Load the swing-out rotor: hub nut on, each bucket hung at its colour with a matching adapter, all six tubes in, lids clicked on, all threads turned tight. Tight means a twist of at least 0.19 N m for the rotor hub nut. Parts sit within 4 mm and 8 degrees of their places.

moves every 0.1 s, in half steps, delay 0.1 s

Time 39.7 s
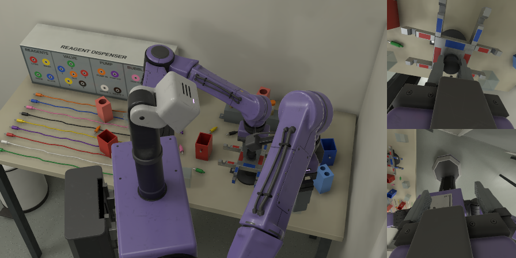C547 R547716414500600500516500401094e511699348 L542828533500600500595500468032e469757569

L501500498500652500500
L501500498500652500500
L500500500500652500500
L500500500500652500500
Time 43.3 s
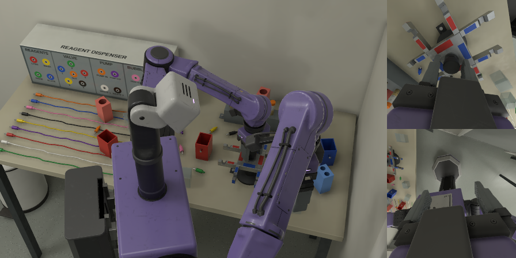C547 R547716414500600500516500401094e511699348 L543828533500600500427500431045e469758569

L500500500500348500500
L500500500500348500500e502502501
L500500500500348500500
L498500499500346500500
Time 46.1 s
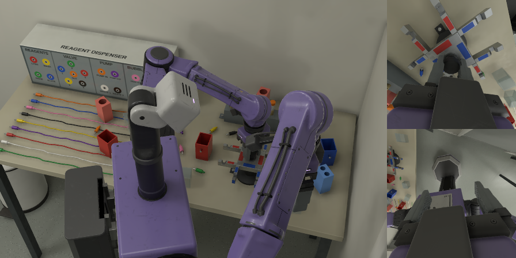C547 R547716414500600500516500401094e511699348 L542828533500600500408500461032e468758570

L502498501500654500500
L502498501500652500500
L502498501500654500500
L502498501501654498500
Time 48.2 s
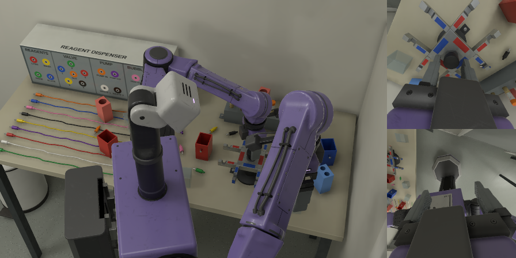C547 R547716414500600500516500401094e511699348 L543821533500600500472500596045e468758569

L567456514500462500500
L582484518500454500500
L591502520500450500500
L594510519500448500500
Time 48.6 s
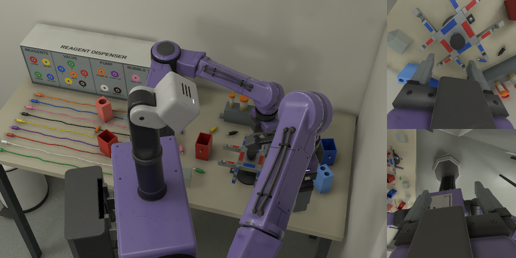C547 R547716414500600500516500401094e511699348 L553816535500600500455500589070e475753569

L595512521501448498500
L594514519501448498500
L595514521501446498500
L595514521501446498500e581486464
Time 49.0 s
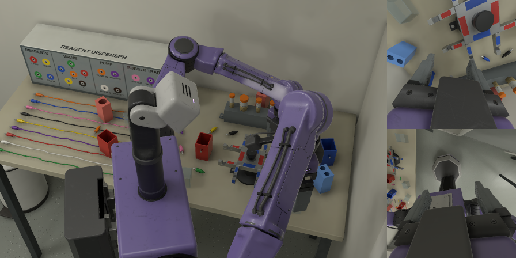C547 R547716414500600500516500401094e511699348 L567818538499600500432500573070e488746565

L595516521500446497500
L595516521500448497500
L592516521501448498500
L594516522501448498500
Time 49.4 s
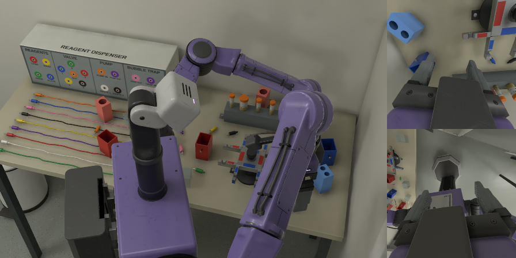C547 R547716414500600500516500401094e511699348 L582821541500600500414500551070e501744559

L594516522501446498500
L595516521501446498500
L594514522501446498500
L592514521501448498500
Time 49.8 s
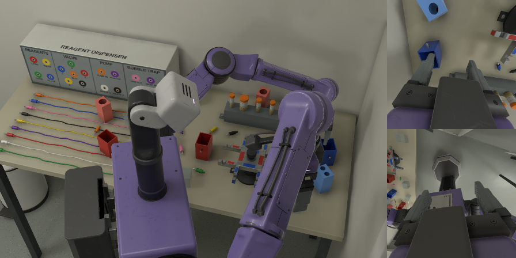C547 R547716414500600500516500401094e511699348 L598823545499600500402499522070e517746547

L581512520501454498500
L566512516501462498500
L543508510
hold
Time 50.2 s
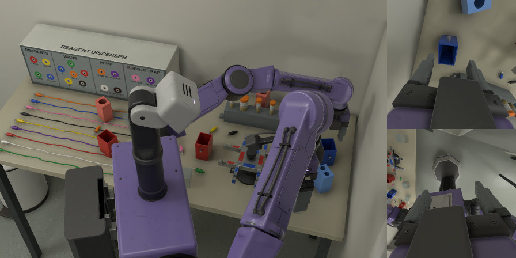C547 R547716414500600500516500401094e511699348 L609825547499600500400499500070e528754536

hold
hold
hold
hold
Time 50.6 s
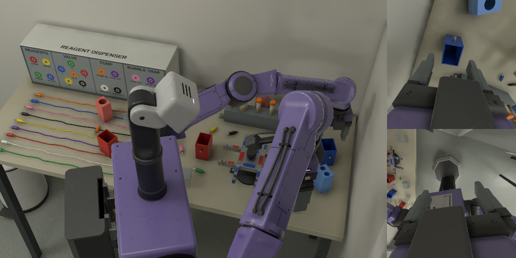C547 R547716414500600500516500401094e511699348 L610825548500600500400500498070e529755534

L500516500
L500532500
L497550500
L497558500
L499558502
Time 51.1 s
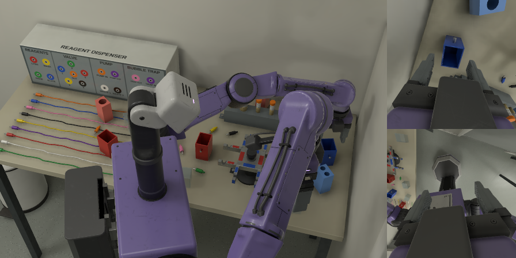C547 R547716414500600500516500401094e511699348 L610830548500600500400500498070e530758534

L500552500
L500536500
hold
L500508500
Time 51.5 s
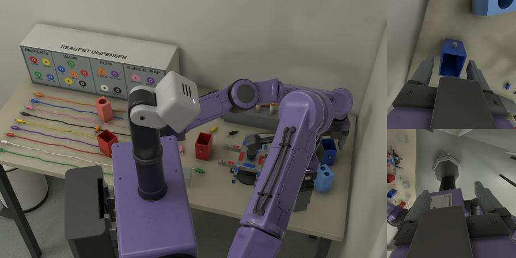C547 R547716414500600500516500401094e511699348 L610837548500600500400500498070e530761533

hold
hold
L500500500500500500468
hold
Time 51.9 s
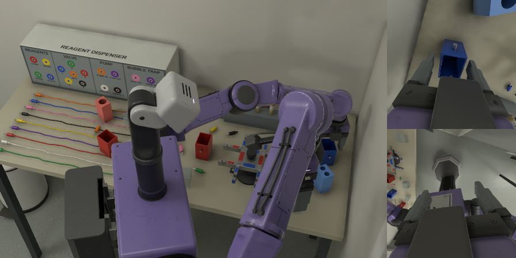C547 R547716414500600500516500401094e511699348 L610838548500600500400500498070e530762533

hold
hold
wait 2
L500470500500500500490
L500440500e489468514
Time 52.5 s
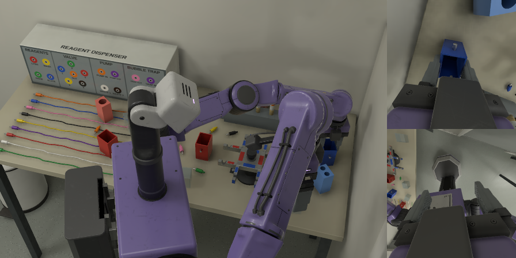C547 R547716414500600500516500401094e511699348 L610838548500600500400500498046e530762532

L500400500e483448519
L497378500498502499500
L487374500498510499500
L474386500500520500500
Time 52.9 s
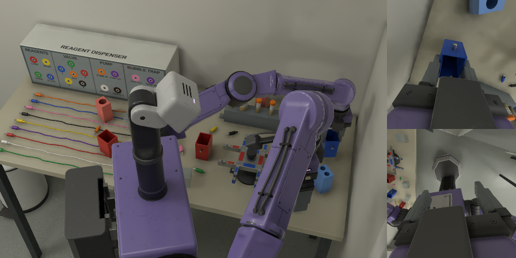C547 R547716414500600500516500401094e511699348 L610824548500600500400500498046e529755535

L460422502500532500500
L449456504500542500500
L444482504499550502500
L441494505499552502500
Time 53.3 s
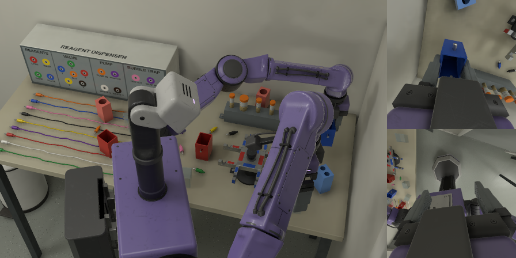C547 R547716414500600500516500401094e511699348 L603812548501600500402500519046e520745544

L439498503499554502500e440492555
L439500503500552500500
L439500503500554500500
L438498505500552500500
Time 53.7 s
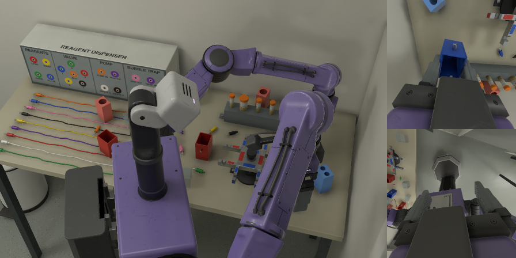C547 R547716414500600500516500401094e511699348 L594812549500600500411500546046e511743552

L438500505500552500500
L439498503500552500500
L439500503499554502500
L439498503500554500500
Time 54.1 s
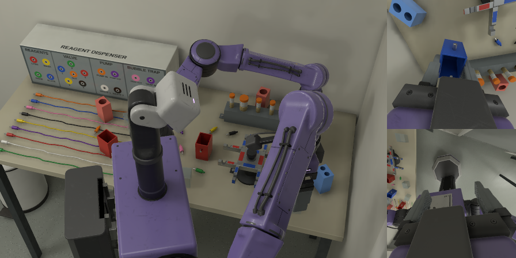C547 R547716414500600500516500401094e511699348 L586812550501600500425500566046e504743557

L439500503499552502500
L438500505500552500500
L439500503500552500500
L439500503500552500500e441526528
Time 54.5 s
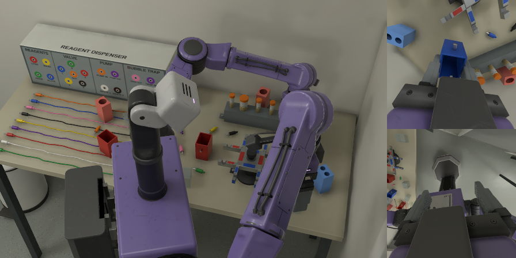C547 R547716414500600500516500401094e511699348 L576813551500600500446500584046e495745562

L439500503502554501500
L438500505500554503500
L438500505500552503500
L439498506499552502500
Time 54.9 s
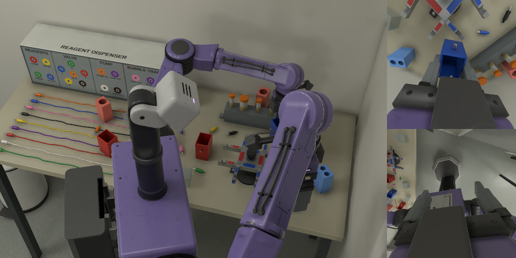C547 R547716414500600500516500401094e512699348 L567813551500600500473500596046e486749566

L439500503500552500500
L439500503500552500500
L439500503500552500500
L441500505500552500500
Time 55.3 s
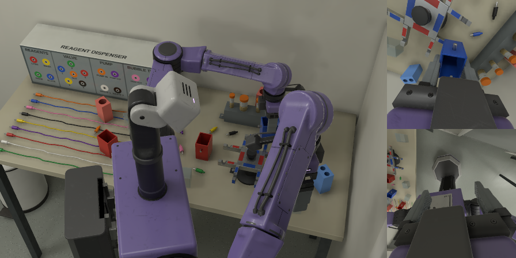C547 R547716414500600500516500401094e512699348 L556813552500600500504500600046e474755569

L449500504500546500500
L458500503499538502500
L472500501499524502500
hold
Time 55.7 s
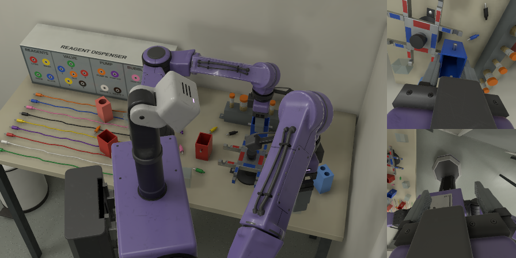C547 R547716414500600500516500401094e512699348 L550813553500600500524500597046e468758570

hold
hold
hold
L500518500
L499540502500502500500
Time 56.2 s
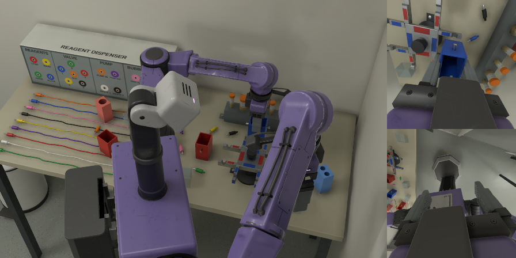C547 R547716414500600500516500401094e512699348 L548813553500600499528501596046e466759570

L499564502
L499578502
L500578500
L498572499501500498500
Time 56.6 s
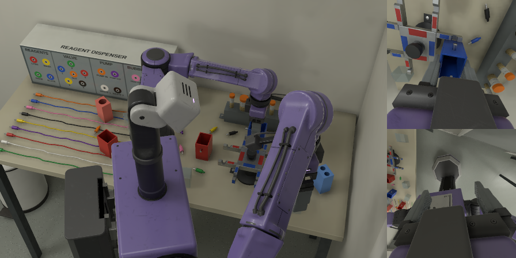C547 R547716414500600500516500401094e512699348 L548823553500600499528501596046e467760570

L500558500
L498546499
L500528500
L498516499500500500512
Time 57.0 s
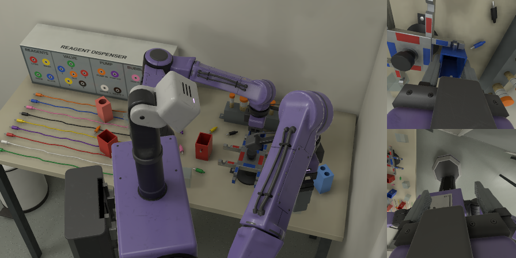C547 R547716414500600500516500401094e512699348 L549831553500600500528500596046e468760570

hold
hold
hold
hold
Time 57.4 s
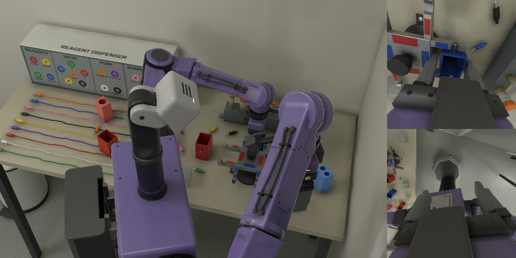C547 R547716414500600500516500401094e512699348 L548833553500600500528500596058e468760570

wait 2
L500478500
L500452500
L500422500
L500404500
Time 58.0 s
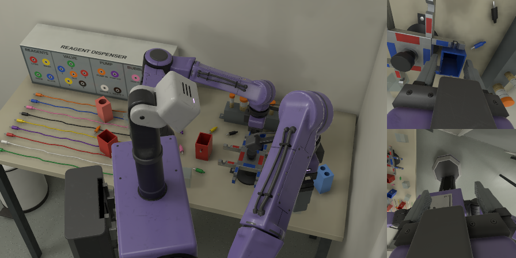C547 R547716414500600500516500401094e512699348 L548828553500600500528500596058e467760570

L500404500
L500418500
L500446500
hold
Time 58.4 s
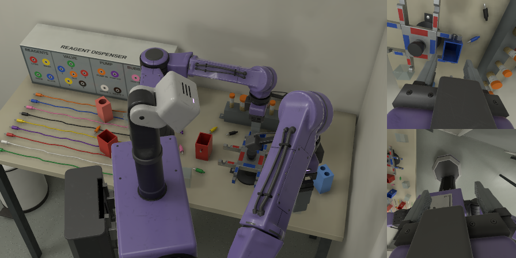C547 R547716414500600500516500401094e512699348 L548815553501600500528500596058e466760570

hold
hold
hold
B500500501
B498500508
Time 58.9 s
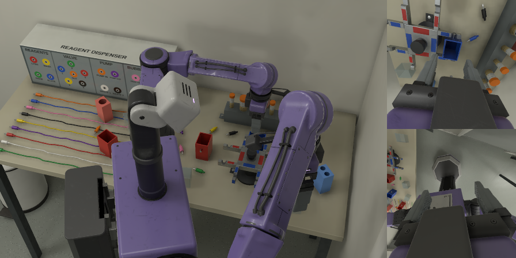C547 R547716414500600500516500401094e512699348 L548813553500600500528500596058e466759570

B496500521
L499500502500498500500 B493500537
L496500502 B490500551
R496498505 L495500504 B487499561
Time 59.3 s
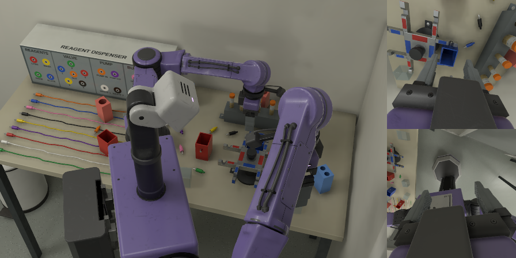C547 R547716420500600500523500403094e517699353 L538813559500600500521500598058e451759569

B485499569
B485499574
R498500499 B485499575
B485499573
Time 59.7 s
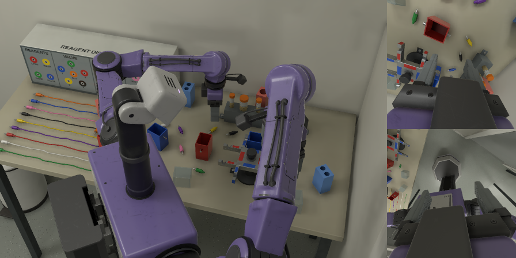C547 R542716435500600500540500408094e524699362 L509813570500600500503500600058e425759565

B486499567
B488499558
B490499547
B493500533
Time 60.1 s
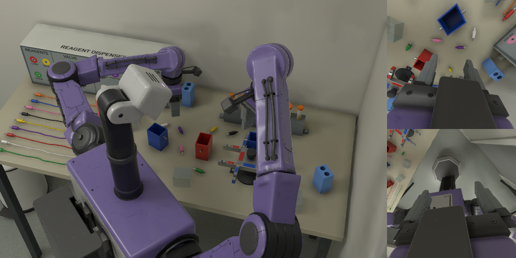C547 R534716450500600500557500418094e531699375 L475813575500600500483500599058e394759554

L504500498 B496500518
L506500499
R505502496
R504500498
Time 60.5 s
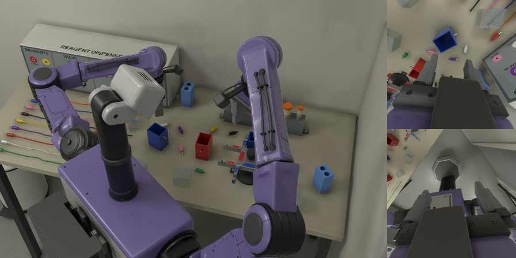C547 R531716454500600500562500422094e533699379 L464813575500600500477500597058e384759549

hold
hold
L500500500
hold
